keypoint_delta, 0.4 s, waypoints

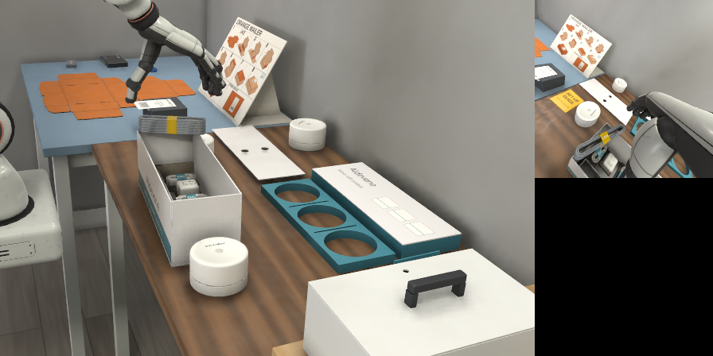R -197 409 1368, -6 99 9, 82 0 58, 136, tips 22 -30 167, 30 163 168, 6 163 170, -18 164 164, -40 159 137. Base. Camera 655, 2 41 91, 100 -5 0

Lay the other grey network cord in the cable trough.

R494501512489500531525502464t500500500i500500500m501500500r500500500l500501499 B500500500
